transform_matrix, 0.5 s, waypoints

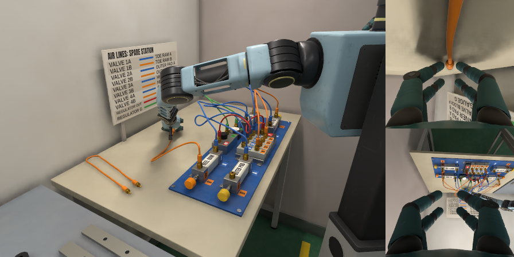R 398 -228 462, 32 56 -77, -87 50 0, 26, tips 19 -21 131, 19 21 131, -19 21 131, -19 -21 131. L 581 523 29, 79 -5 -62, 6 100 0, 20, tips 19 19 131, 19 -18 131, -19 -18 131, -19 18 131. Base. Camera -508 477 495, 91 -4 -40, -5 -100 -2
right matrix: -0.384 -0.867 0.317 0.398 -0.665 0.498 0.557 -0.228 -0.641 0.003 -0.768 0.462; gripper: 0.026; thumb: 0.019 -0.021 0.131; index: 0.019 0.021 0.131; middle: -0.019 0.021 0.131; ring: -0.019 -0.021 0.131
left matrix: -0.614 0.064 0.787 0.581 0.037 0.998 -0.053 0.523 -0.788 -0.004 -0.615 0.029; gripper: 0.020; thumb: 0.019 0.019 0.131; index: 0.019 -0.018 0.131; middle: -0.019 -0.018 0.131; ring: -0.019 0.018 0.131
base: 0.000 0.000 0.000

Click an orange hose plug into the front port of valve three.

right matrix: -0.384 -0.867 0.317 0.398 -0.664 0.498 0.558 -0.229 -0.642 0.004 -0.767 0.462; middle: -0.019 0.020 0.131; ring: -0.019 -0.021 0.130
left matrix: -0.614 0.063 0.787 0.580 0.037 0.998 -0.051 0.523 -0.788 -0.002 -0.615 0.025; gripper: 0.011; thumb: 0.019 0.014 0.131; index: 0.019 -0.014 0.131; middle: -0.019 -0.014 0.131; ring: -0.019 0.014 0.131
